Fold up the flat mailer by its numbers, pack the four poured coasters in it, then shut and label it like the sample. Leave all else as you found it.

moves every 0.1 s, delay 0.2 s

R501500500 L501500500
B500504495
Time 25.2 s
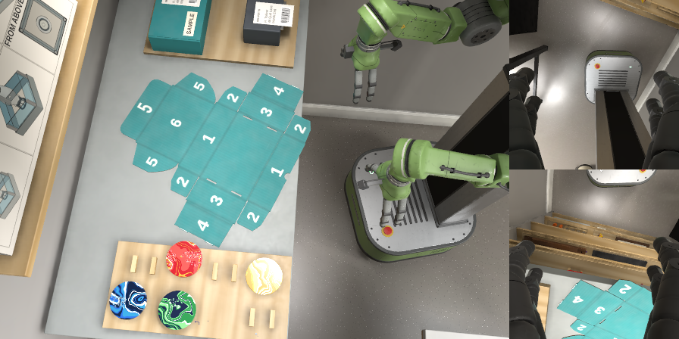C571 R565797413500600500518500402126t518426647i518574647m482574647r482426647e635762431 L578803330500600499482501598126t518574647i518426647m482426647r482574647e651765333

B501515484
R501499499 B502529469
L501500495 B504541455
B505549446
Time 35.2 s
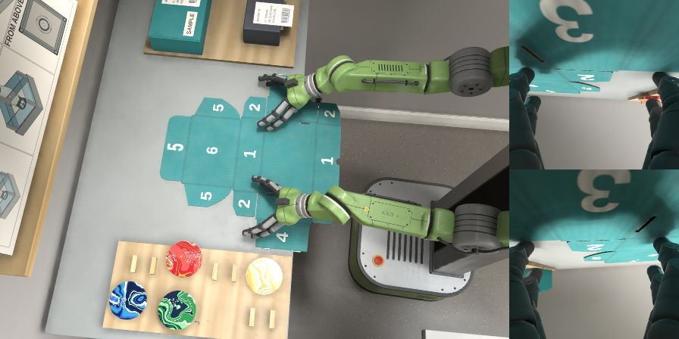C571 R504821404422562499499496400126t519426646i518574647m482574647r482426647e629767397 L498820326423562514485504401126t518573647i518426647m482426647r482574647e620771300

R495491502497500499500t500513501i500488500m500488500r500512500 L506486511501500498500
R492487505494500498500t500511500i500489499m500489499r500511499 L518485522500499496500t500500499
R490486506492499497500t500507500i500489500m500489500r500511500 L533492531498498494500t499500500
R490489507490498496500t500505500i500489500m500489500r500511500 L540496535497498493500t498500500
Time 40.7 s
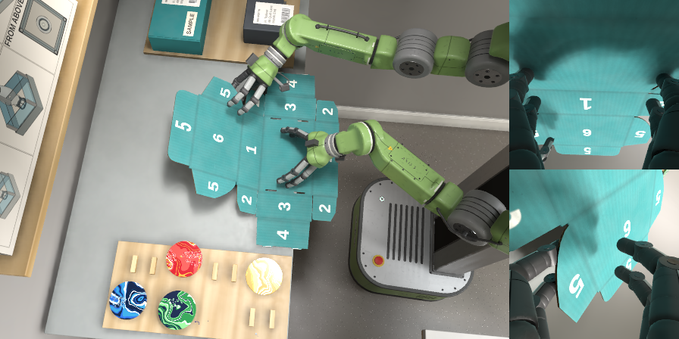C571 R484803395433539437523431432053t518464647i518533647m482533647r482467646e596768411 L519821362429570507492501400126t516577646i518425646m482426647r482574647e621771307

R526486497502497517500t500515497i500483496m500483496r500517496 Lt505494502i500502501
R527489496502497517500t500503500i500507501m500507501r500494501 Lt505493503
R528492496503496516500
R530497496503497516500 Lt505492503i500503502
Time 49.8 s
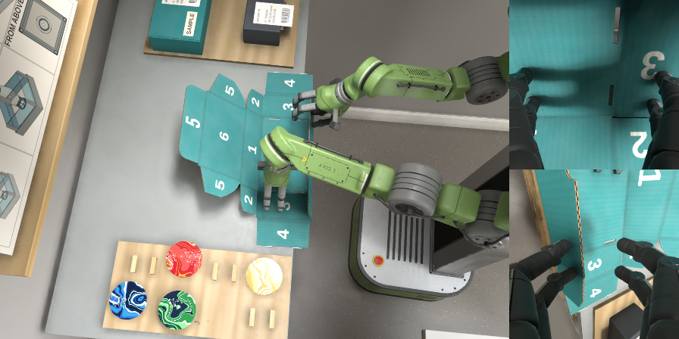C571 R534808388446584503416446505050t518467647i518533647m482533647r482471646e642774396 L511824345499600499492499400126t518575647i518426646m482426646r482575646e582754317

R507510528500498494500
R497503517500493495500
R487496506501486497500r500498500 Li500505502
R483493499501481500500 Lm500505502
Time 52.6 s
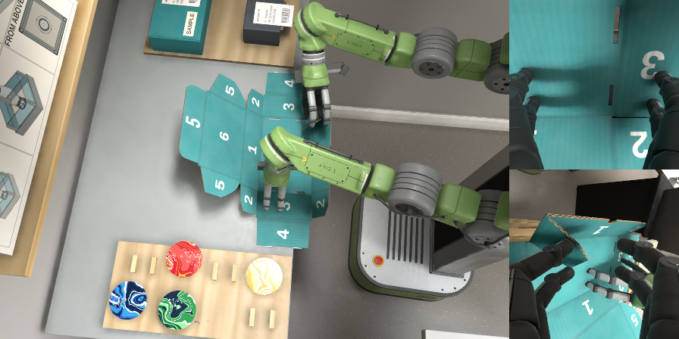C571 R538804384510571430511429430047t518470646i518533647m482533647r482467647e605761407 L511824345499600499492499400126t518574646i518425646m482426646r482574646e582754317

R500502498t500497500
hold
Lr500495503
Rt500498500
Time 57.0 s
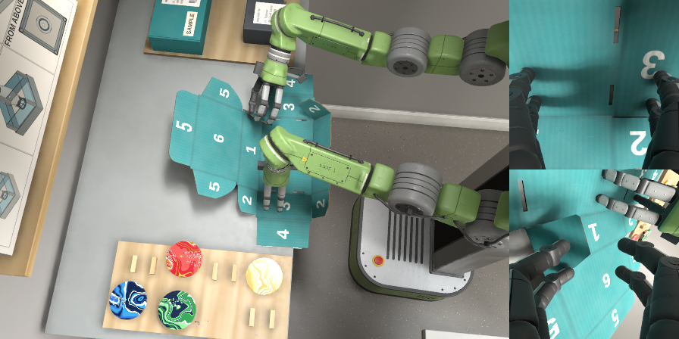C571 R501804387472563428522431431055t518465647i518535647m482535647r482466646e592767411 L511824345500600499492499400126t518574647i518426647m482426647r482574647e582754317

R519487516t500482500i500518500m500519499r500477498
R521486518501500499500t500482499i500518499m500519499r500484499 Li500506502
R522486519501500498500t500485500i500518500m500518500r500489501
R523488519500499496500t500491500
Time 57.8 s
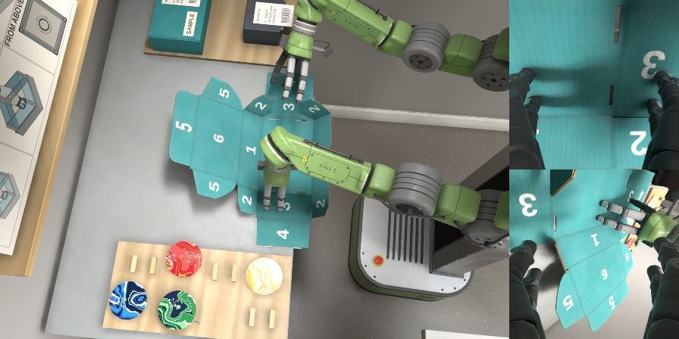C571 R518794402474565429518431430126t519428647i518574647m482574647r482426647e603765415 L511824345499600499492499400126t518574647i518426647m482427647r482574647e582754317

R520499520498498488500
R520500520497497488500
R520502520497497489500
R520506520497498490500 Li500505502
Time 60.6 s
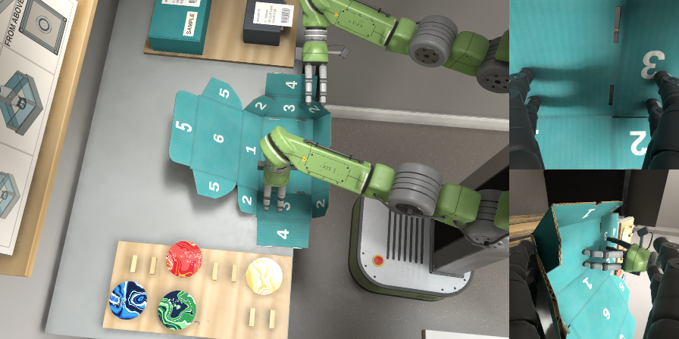C571 R535796394498553415499415447126t519425647i518574647m482574647r482424646e605760415 L511824345499600499492499400126t518574647i518426647m482426647r482574647e582754317

R493477480489500500500
R494482478486500500500t500501500r500504502e497505497 Lm500502500e502506499
R495495477482500501500
R496509476478500501500r500505501 Lt500495502
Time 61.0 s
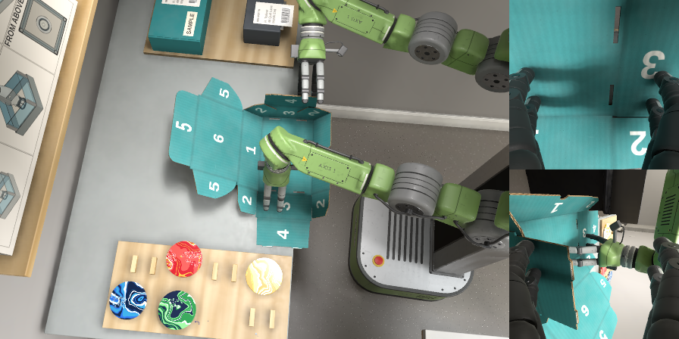C571 R532784387498544410499410456126t519426647i518574647m482574647r482425646e603755413 L511824345499600499492499400126t518574646i518426647m482426647r482574647e582754317

R497518480481500500500 Li500504501
R498522485488500500500
R499516491494500500500t500499500
Rr500497500
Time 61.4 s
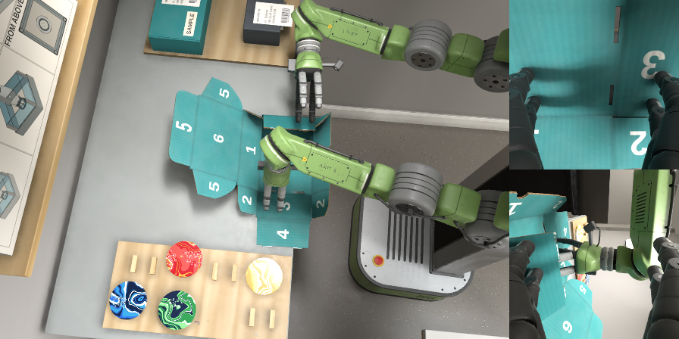C571 R530785378498518402500402482126t519427647i518574647m482574647r482428647e602762412 L511824345499600500492499400126t518574646i518426647m482426646r482574647e582754317

Li500504502m500501501r500498500
Rt500497499r500497499
hold
R500500500t500497499r500497499 Lt500493502i500506501m500505501r500495501
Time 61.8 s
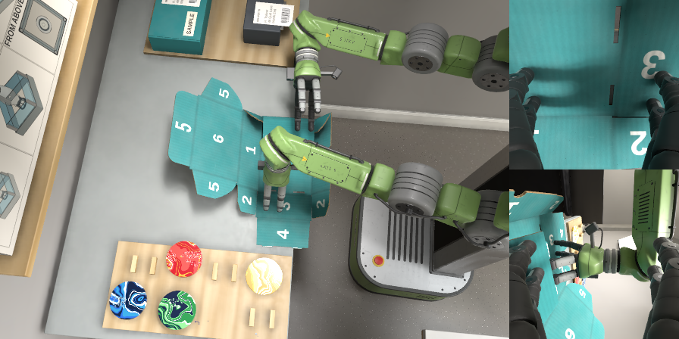C571 R530788376498513401500401487126t518428647i518574647m482574647r482428648e601764412 L511824345499600499492499400126t518574646i518426646m482426646r482574647e582754317

R500493505503500500500r500497499 Lt500489501i500511501m500510501r500490501
R500485510507500500500t500497499 Lt500487501i500513501m500513501r500487501
R500476514512500500500t500497499 Lt500486501i500515501m500515501r500485501
R499471514515500500500 Lt500485502i500517502m500516502r500483502
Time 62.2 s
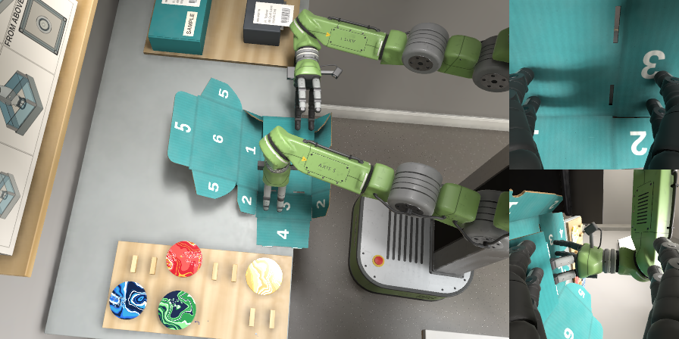C571 R530787377498514401500401486126t518427647i518574647m482574647r482427647e601763412 L511824345500600499492499400126t519574646i518426645m482426645r482574646e582754317

R497470510517500499500t500501500r500498499 Lt500485502i500518502m500517502r500483502
R496473506518499499500r500499499 L504511498t500486502i500518502m500517502r500483502
R496479503515499500500 L505501498i500518502m500517502r500483502
R496485501512500500500 L506487498t500489502i500518502m500517502r500483502
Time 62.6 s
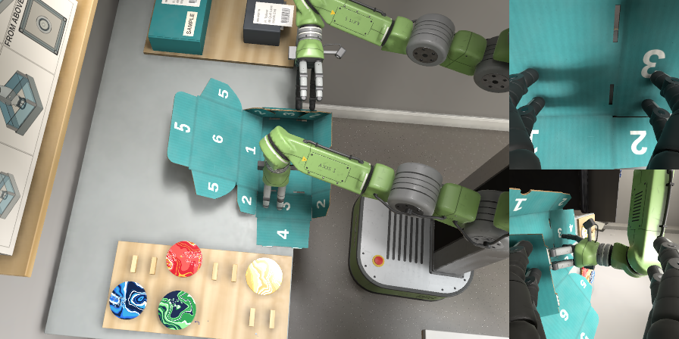C571 R530776383498535406499406465126t518424646i518574647m482574647r482425646e602755413 L511824345499600499491499400120t519569645i518433644m482433645r482566645e582754317

R498492499511500500500r500501501 L506467500501499500500t500494501i500515501m500515501r500485501
R501498499512500500500r500502501 L508452500501496501500t500495500i500513500m500513500r500487500
R501503499515500500500 L515455496502489501500t500495500i500512500m500512500r500488500
R500504499519500500500 L522465492503481502500t500492500i500511500m500512500r500489500
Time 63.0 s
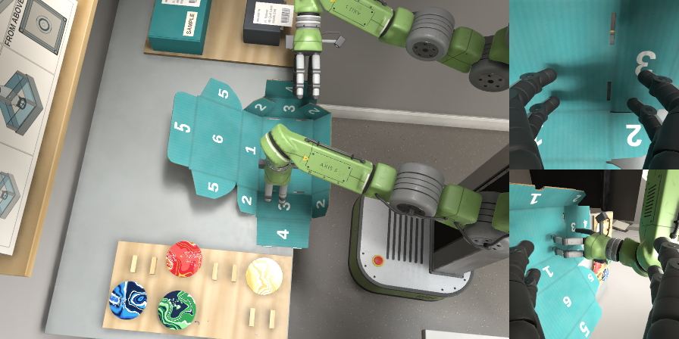C571 R527770385499553415499415447126t518426646i518574647m482574647r482424646e601749412 L512817344500600500492500400087t519555647i518453646m482452647r482548647e584751316

R498504498521500500500 L524479489505475502500t500490500i500505500m500505500r500495500
R498505498521500499500 L525491488506472502500t500488500i500504500m500505500r500496500
R498504498517500499500 L525497487506471502500t500490500
R498504498513500500500 L526498487506470502500t500498500i500501500m500501500
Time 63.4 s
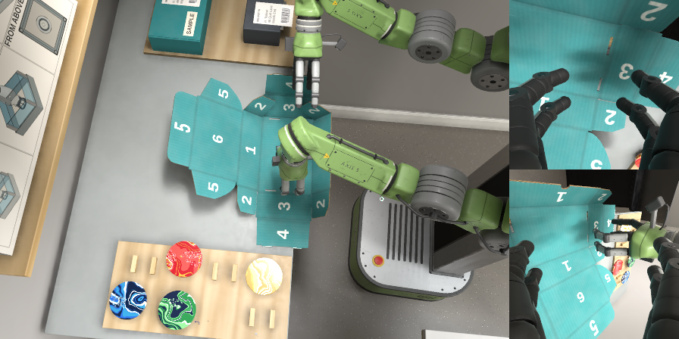C571 R527772385499574433499433426126t518426646i518574647m482574647r482426646e600746408 L520802342496600504517505402065t519547647i518465646m482465647r482535647e594746312

R497508495511501500500 L526498488506470503500t500489498i500519496m500519496r500481496
R496514491513501500500 L526498489505471503500t500497500i500501500m500501500r500499500
R493519487517501500500e493507483 L525500489506471503500i500499500m500499500r500501500
R491524484520502499500e493505479 L523503488506472504500t500500501i500491502m500491502r500509502
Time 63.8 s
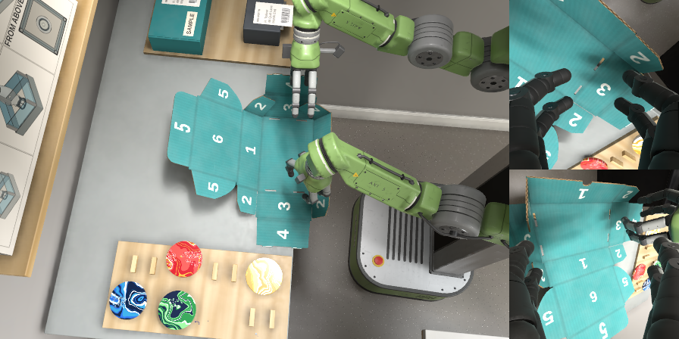C571 R525776384499587450498450413126t518426646i518574647m482574647r482426647e598746404 L530801337488599510557515419052t519537647i518470646m482469646r482530646e608759306

R490526482521502499500 L519510486506472506500
R490528482521502500500 L514516486506473508500
R492534483519502500500 L509524487505474510500
R494540485515502500500 L505528487504477512500
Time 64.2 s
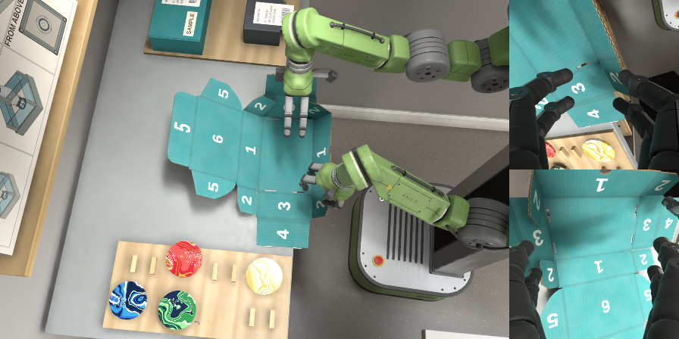C571 R521786379500597477496477403126t518426646i518574647m482574647r482426647e595748395 L539802332476596511584527452050t519533647i518468647m482468647r482532647e624765300

R496545488509501500500 L503524490503482511500
R498548491504500501500 L502517493502487509500
R500548493501500501500e504520496 L501508497501493505500
R501545494
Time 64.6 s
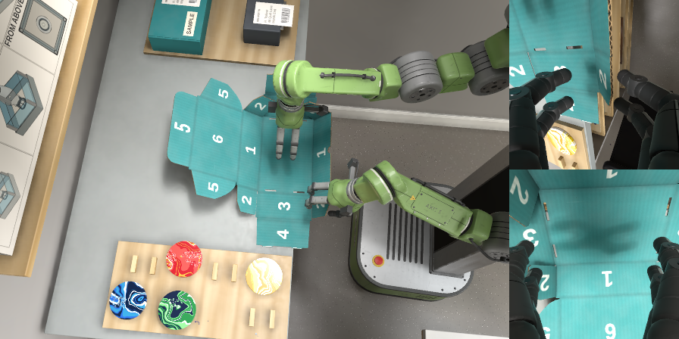C571 R518803373501600499493499400126t518426646i518574647m482574647r482426647e592757387 L541813326458590506589543485050t519533647i518467647m482467647r482533647e638772295

R501535496
R501526497
R501519497 L502500500
R502515498
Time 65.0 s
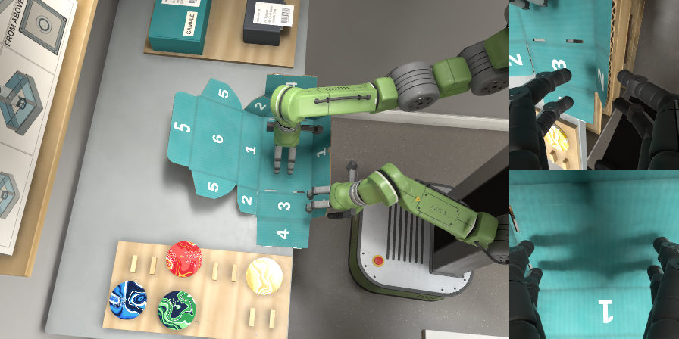C571 R518821370501600500493500400126t518426646i518574647m482574647r482426647e593764385 L541815325453588504588547491050t519533647i518467647m482467647r482533647e641773294

R503515498 Le493525503
Rt500502501
L497501500
Rt500503502i500501500
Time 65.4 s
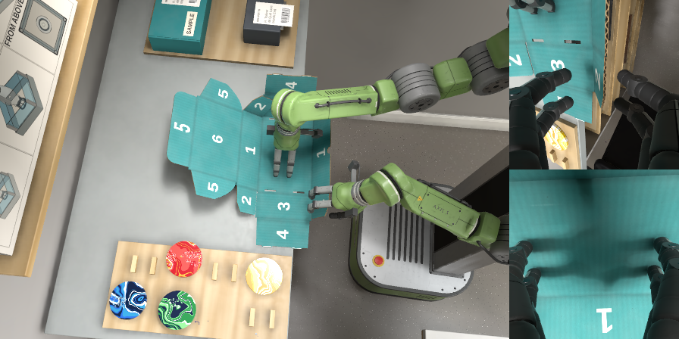C571 R517824369499600500493499400126t518424646i518574647m482574647r482425646e592766385 L542815325453588505588547491050t519533647i518467647m482467647r482533647e641773294

R503515500501500499500t500504502r500503502 L497499500500501500500
Rm500500499 L491495502500503500500e492503504
Rt499504502e503506500 L485491503500507500500e486507507
Rt499505502e503504500 L484490504500515500500e486506507
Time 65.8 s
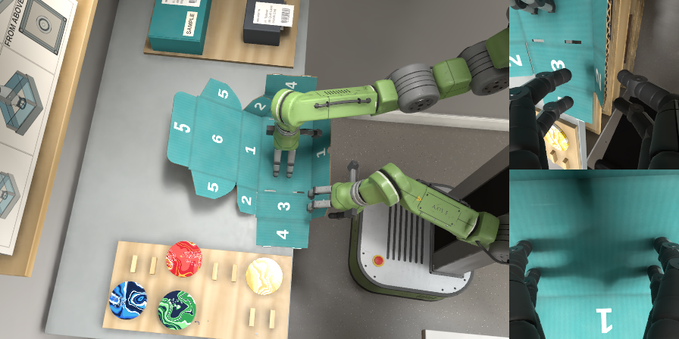C571 R517824369499600500494500400126t519424646i518574647m482574647r482424646e592766385 L541815325453588505588547490050t519533647i518467647m482467647r482533647e641773294

Rr500504501 L486491505500522500500
R503515499 L488492506501525501500
Rt499505502 L489493507501526502500
Rm500500501 L490494507501526502500r500498499
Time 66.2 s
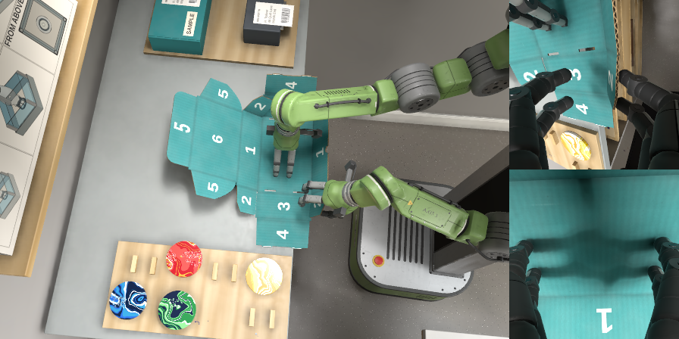C571 R517824369499600500494500400126t519425646i518574647m482574646r482425647e592765385 L536811327455588514584547472050t519533647i518467647m482467647r482534647e635775297

Rt499506502 L492494508502526502500
Rr500504502 L494494510503526502500r500497499
L495495510503525502500r500496500
Rt499507502i500499500 L497495510503525503500r500496500
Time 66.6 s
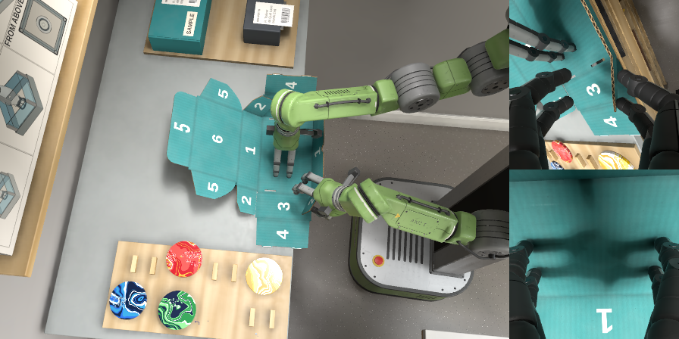C571 R517824369499600500493500400126t519425646i518574646m482575646r482425646e592765385 L532808331462587533565550443050t519533647i518467647m482467647r482535647e629775298

Rm500499501r500505502 L500496510504525503500
L502497510505525502500
L502497510505525501500r500497499
L503497510506525501500r500497499
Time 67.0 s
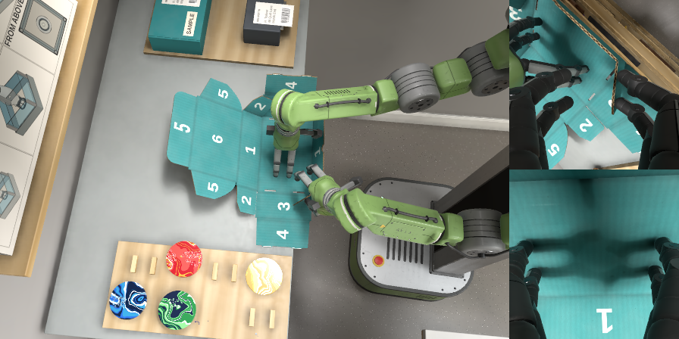C571 R517824369499600500493500400126t518425646i518575646m482575647r482425646e592765385 L532805336474583549537555426050t519533647i518467647m482467647r482534647e622774299

Rt499508503m500498500 L504498510507524501500
L505499510507524500500t500497499
Ri500498501 L506500510507524499500r500501500
Rr500506502 L505500510507522499500t500494499r500502501
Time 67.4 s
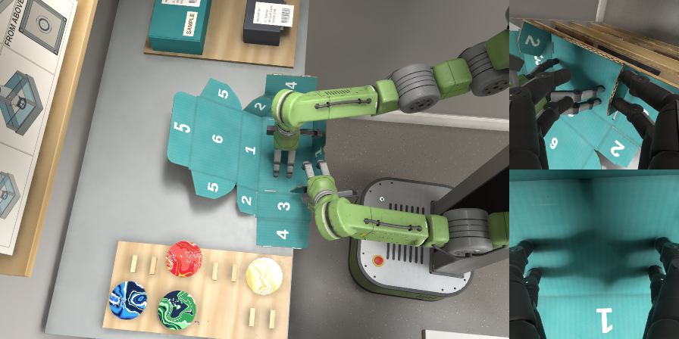C571 R517824369499600500493500400126t518425646i518575646m482575647r482425646e593766385 L535804340494578562507563422053t518536647i518467647m482467647r482531646e613772299

Rt500509503 L504501509506518499500t500493499
Ri500498502m500498501 L503501506503510499500t500492499
L501501502501503499500
Rt499509503 Lt500495500
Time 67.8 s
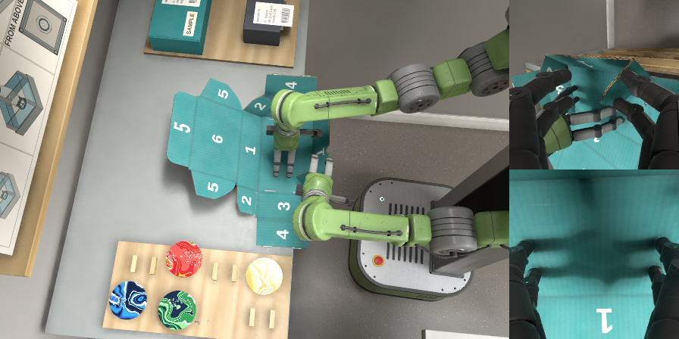C571 R517824369499600500494500400126t518425646i518575646m482575646r482425646e592765385 L538804344516572568482570431052t518535647i518467647m482467647r482533647e604769299

Rt499509503m500497501
Ri500497501r500506502
L498500500500499500500
Rt499510503 L492498493501496501500t500499500
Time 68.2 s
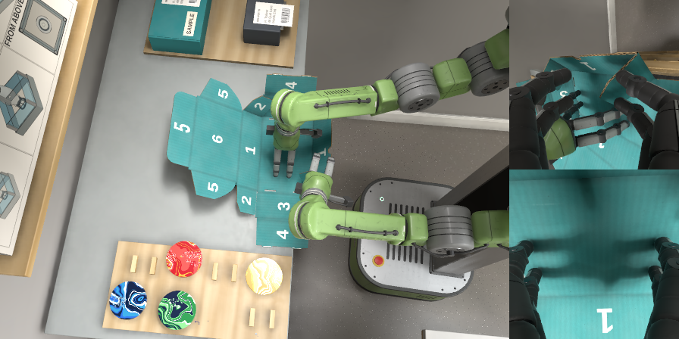C571 R517824369499600500494500400126t519425646i518575647m482575646r482426646e592765385 L539804345519571568481570432048t518531646i518467647m482467647r482533647e603768299

L485495484502492502500
Rt499510504m500496502 L476493475503489505500t500501500
Ri500496502 L470492468503487508500
L466494466503490511500t500503500
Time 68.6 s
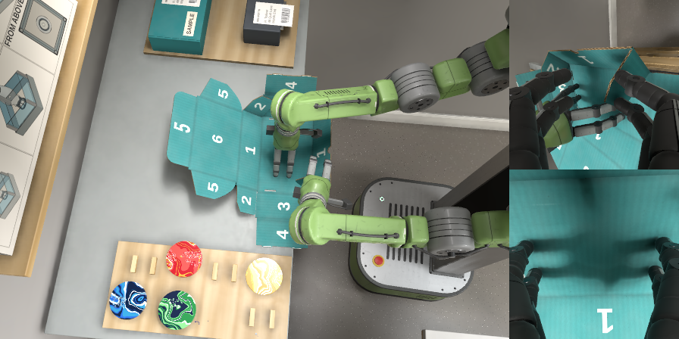C571 R517824370499600500494500400126t518425646i518575646m482575646r482426646e592765385 L535802341513570570484571432047t518530646i518467647m482467647r482533647e603769298

L463497466503494514500
Ri500496501 L461502468502497516500
L460507471501499517500
Rt499511503 L458515479501499516500
